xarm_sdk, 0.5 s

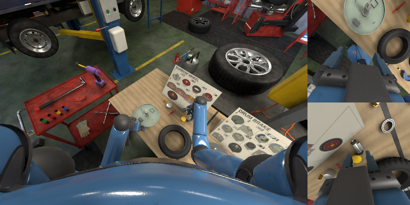R 489 -282 72, 0 0 -100, -94 -34 0, 43. L 333 123 220, 25 -9 -96, -19 -98 5, 94. Base. Camera 99 2 892, 53 2 -85, 3 -100 0
right.set_servo_cartesian([489.1, -281.8, 72.3, 179.9, 0.2, -70.4])
right.set_gripper_position(385)
left.set_servo_cartesian([333.5, 123.2, 219.8, 177.3, -15.0, -10.3])
left.set_gripper_position(850)
base.move(0.0, 0.0, 0.0)

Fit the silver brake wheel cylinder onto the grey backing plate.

right.set_servo_cartesian([492.0, -288.7, 67.9, 179.9, 0.2, -50.3])
base.move(0.0, -0.1, 0.0)
